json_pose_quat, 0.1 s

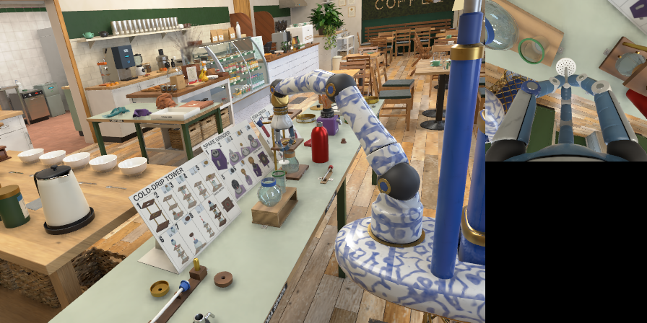R 530 -317 1034, 2 -1 -100, -8 -100 1, 7, tips 0 -11 147, 10 6 146, -10 6 147. Base. Camera 5 980 1535, 46 -81 -36, -89 -45 -12
{"arm": {"position": [0.530, -0.317, 1.034], "rotation": [0.004, 0.999, -0.038, 0.008], "gripper": 0.007, "thumb": [0.000, -0.011, 0.147], "index": [0.010, 0.006, 0.146], "middle": [-0.010, 0.006, 0.147]}, "base": [0.000, 0.000, 0.000]}

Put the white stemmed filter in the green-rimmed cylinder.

{"arm": {"position": [0.507, -0.282, 1.058], "rotation": [-0.002, 0.999, 0.038, 0.004], "gripper": 0.000, "thumb": [0.000, -0.001, 0.142], "index": [0.000, 0.000, 0.140], "middle": [0.002, -0.001, 0.140]}}
